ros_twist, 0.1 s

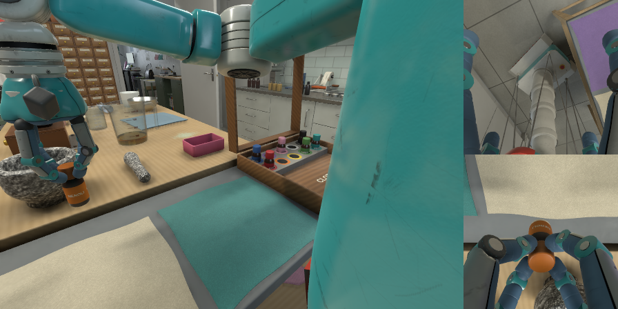R 460 -188 1009, 1 2 -100, 91 42 2, 17, tips 0 -14 123, 15 0 123, 0 16 123, -16 0 123. L 323 327 1169, 0 1 -100, 100 -1 0, 126, tips 0 73 123, 73 0 123, 0 -73 123, -73 0 123. Base. Head -60 24. Camera 123 -80 1151, 46 -79 -41, -86 -51 0

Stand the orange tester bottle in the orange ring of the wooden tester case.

right_twist: {linear: {x: -0.095, y: -0.194, z: -0.003}, angular: {x: 0.00, y: 0.00, z: 0.00}}
right_gripper: {position: 0.002}
right_thumb: {thumb_x: 0.000, thumb_y: 0.000, thumb_z: 0.000}
right_index: {index_x: 0.000, index_y: 0.000, index_z: 0.000}
right_middle: {middle_x: 0.000, middle_y: 0.000, middle_z: 0.000}
right_ring: {ring_x: 0.000, ring_y: 0.000, ring_z: 0.000}
left_twist: {linear: {x: 0.000, y: 0.000, z: 0.000}, angular: {x: 0.00, y: 0.00, z: 0.00}}
left_gripper: {position: 0.126}
left_thumb: {thumb_x: 0.000, thumb_y: 0.000, thumb_z: 0.000}
left_index: {index_x: 0.000, index_y: 0.000, index_z: 0.000}
left_middle: {middle_x: 0.000, middle_y: 0.000, middle_z: 0.000}
left_ring: {ring_x: 0.000, ring_y: 0.000, ring_z: 0.000}
cmd_vel: {linear: {x: 0.000, y: 0.000}, angular: {z: 0.00}}
head: {pan: 0.00, tilt: 0.00}
